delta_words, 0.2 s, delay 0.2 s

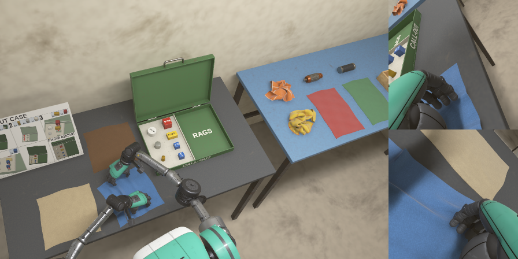R -179 1615 725, 9 99 6, -82 11 -57, 55, tips 15 14 124, 21 85 126, 4 83 126, -12 80 122, -27 82 109. L -70 1613 576, 2 100 1, -82 3 -57, 50, tips 15 -14 125, 21 -79 126, 4 -80 125, -12 -80 122, -28 -82 110. Base. Camera 1637, 10 83 54, 99 -12 0

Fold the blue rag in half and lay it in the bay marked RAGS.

R left 4 down 1 away 7 tipnear 4 tipleft 6 close 4t500500500i500495500m500497499r500501500l500500500 L left 3 down 2 away 1 tipaway 0 close 1t500499500i500501500m500501500r500500500l500499500 B500500500
